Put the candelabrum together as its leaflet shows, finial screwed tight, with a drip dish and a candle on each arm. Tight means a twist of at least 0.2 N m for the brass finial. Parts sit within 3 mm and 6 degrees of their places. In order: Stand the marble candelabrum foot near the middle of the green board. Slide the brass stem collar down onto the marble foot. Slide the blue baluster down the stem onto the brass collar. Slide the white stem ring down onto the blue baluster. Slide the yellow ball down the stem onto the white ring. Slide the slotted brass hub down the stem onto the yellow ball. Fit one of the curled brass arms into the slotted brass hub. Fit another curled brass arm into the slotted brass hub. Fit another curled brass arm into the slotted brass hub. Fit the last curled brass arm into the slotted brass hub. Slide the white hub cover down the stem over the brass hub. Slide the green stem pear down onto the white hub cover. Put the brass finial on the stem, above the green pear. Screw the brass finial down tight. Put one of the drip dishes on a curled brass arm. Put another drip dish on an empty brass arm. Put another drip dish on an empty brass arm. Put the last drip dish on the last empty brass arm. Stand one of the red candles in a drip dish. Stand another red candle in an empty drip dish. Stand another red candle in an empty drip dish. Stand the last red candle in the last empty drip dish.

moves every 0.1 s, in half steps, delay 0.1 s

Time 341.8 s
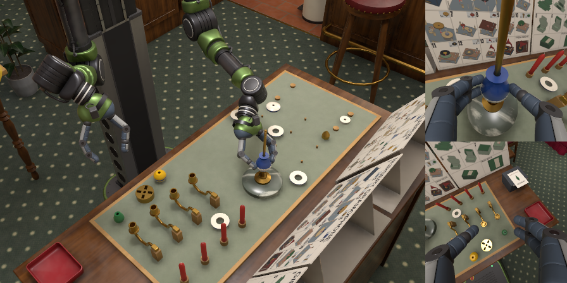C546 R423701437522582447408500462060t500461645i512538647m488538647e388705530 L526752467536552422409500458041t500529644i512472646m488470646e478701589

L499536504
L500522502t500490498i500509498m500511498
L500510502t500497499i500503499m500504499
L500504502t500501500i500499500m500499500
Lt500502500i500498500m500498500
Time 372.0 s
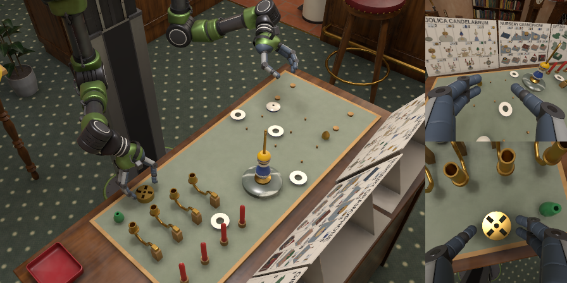C546 R433764456522594474423500436067t500458645i512541647m488541647e385721543 L549719540547542423414500448051t500534646i512467646m488466647e458721613

R498530500t500512500i500488500m500488500
R498522502t500512500i500488500m500488500
R500512502t500504500i500497500m500497500
Rt500505499i500499499m500499499
Rt500514497i500492498m500492498
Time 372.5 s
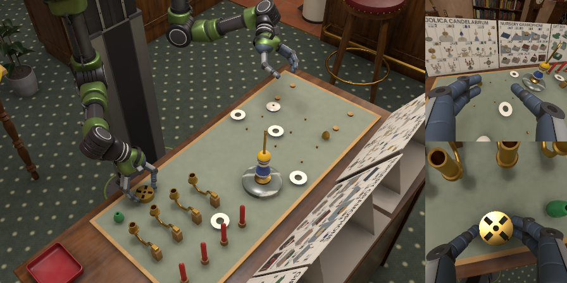C546 R433768456522594473423500436053t500464646i512534647m488534647e385721543 L549719540547542423415500448051t500534646i512467646m488466647e458721613

Rt500521494i500484496m500485496
Rm500485497
Rt500522494i500482496m500483496
R496498501m500483497
R496494501
R498484500
R502468500
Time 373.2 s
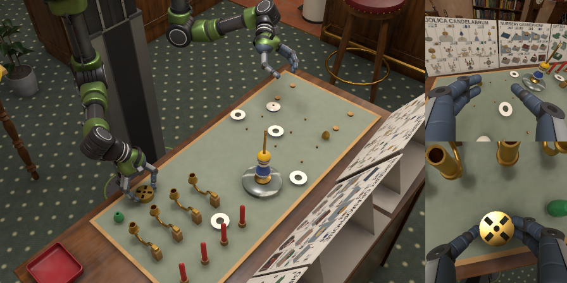C546 R433769456522594474423500436050t500466645i512534646m488533646e385721543 L549719540547543423415500448051t500534646i512467646m488466647e458721613

R516448502500504500500
R533430507500506502500
R557416510500512502500
R581410514500516502500
R599410514500520500500
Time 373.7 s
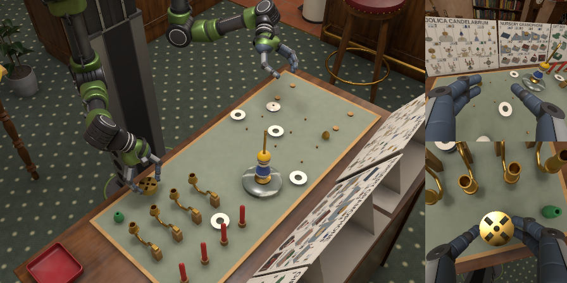C546 R441755457519594473420499441050t500466645i512534646m488533646e385721540 L549719540547542423415500448051t500534646i512467646m488466647e458721613

R611414518500522498500
R614416520500522498500
R618418521500522498500
R620420523500522498500
R620420523500524498500
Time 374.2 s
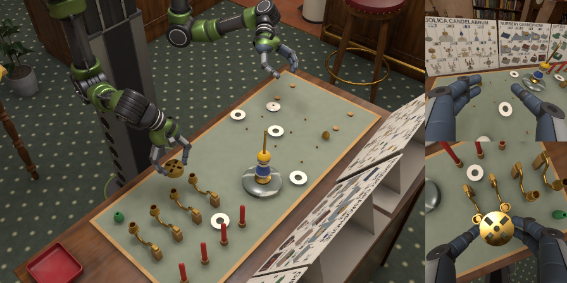C546 R464739460514594470411498454050t500466645i512534646m488533646e390722529 L549719540547543423415500448051t500534646i512467646m488466647e458721613

R620420525500524498500
R620420525500524498500
R619422527500524498500
R617422529500524498500
R617422529498526498500
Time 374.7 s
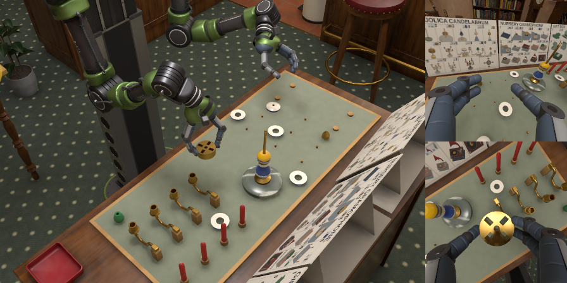C546 R489724465509594468405499470050t500466645i512534646m488533646e408719518 L549719540547543423415500448051t500534646i512467646m488466647e458721613

R617422531498526498500
R611426530498524498500
R599432528498520498500
R582442522498518498500
R562454517498514498500
